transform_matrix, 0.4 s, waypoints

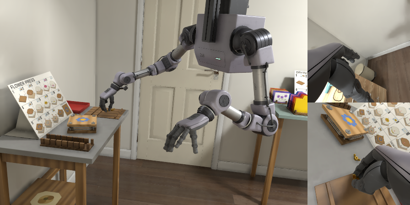R 408 -557 50, -1 -1 -100, 99 11 -1, 6, tips 15 34 124, 21 55 125, 5 56 126, -12 41 57, -27 39 52. L 419 324 179, 23 18 -96, -97 9 -22, 96, tips 15 12 123, 26 -105 124, 5 -106 125, -16 -106 122, -40 -102 103. Base. Camera 943 1086 606, -45 -85 -28, -89 45 6
right matrix: -0.111 0.994 -0.009 0.408 0.994 0.110 -0.008 -0.557 -0.007 -0.010 -1.000 0.050; gripper: 0.006; thumb: 0.015 0.034 0.124; index: 0.021 0.055 0.125; middle: 0.005 0.056 0.126; ring: -0.012 0.041 0.057; little: -0.027 0.039 0.052
left matrix: -0.045 -0.971 0.234 0.419 -0.980 0.088 0.177 0.324 -0.192 -0.222 -0.956 0.179; gripper: 0.096; thumb: 0.015 0.012 0.123; index: 0.026 -0.105 0.124; middle: 0.005 -0.106 0.125; ring: -0.016 -0.106 0.122; little: -0.040 -0.102 0.103
base: 0.000 0.000 0.000

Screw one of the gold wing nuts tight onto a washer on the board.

right matrix: -0.624 0.781 -0.005 0.467 0.781 0.624 -0.001 -0.503 0.002 -0.004 -1.000 0.081; gripper: 0.000; thumb: 0.016 0.045 0.121; index: 0.021 0.051 0.124; middle: 0.005 0.050 0.123; ring: -0.012 0.042 0.056; little: -0.027 0.040 0.052
left matrix: -0.045 -0.971 0.234 0.419 -0.980 0.088 0.177 0.324 -0.192 -0.222 -0.956 0.180
